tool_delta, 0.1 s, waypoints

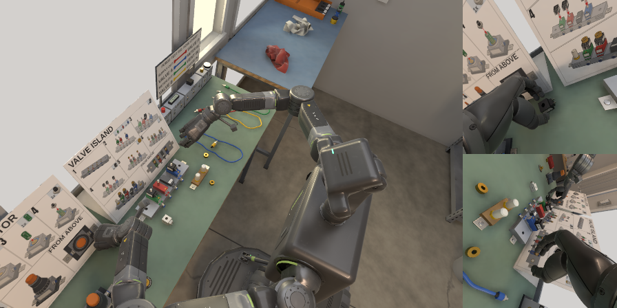R -24 958 767, -47 85 24, -44 1 -90, 28, tips 15 25 124, 24 68 125, 7 69 126, -10 40 66, -21 40 59. L -231 1030 353, 0 100 0, 98 0 -22, 36, tips 15 -22 125, 24 -72 126, 6 -73 126, -10 -40 66, -21 -39 60. Base. Camera 1065, 14 79 59, 99 -17 0

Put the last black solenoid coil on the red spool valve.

R500500500500500500499t500500500i500499500m500500500r500500500l500500500 L500500508501500500481t500491500i500508500m500508500r500500500l500500500 B500500500
